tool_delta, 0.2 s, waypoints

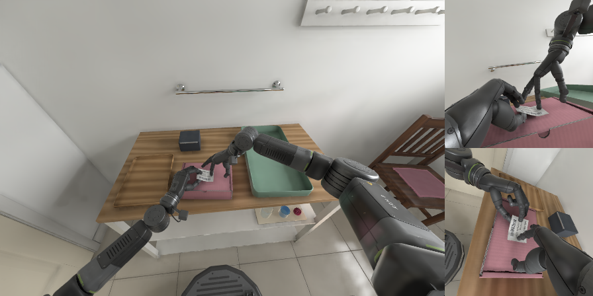R 2 538 397, 9 98 -15, -92 14 36, 76, tips 15 33 124, 24 98 127, 4 150 106, -17 142 101, -38 123 85. L -102 534 385, 56 54 63, 8 72 -69, 16, tips 14 -30 124, 23 -61 125, 6 -60 125, -10 -41 61, -22 -40 54. Base. Head -5 42. Camera 632, 0 69 73, 100 0 0

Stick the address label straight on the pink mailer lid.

R500500502501500500499t500499500i500501500m500500500r501501499l500500501 L499502502500500500492t502495499i500503499m501503499r500500501l501500501 B500500500 E499499
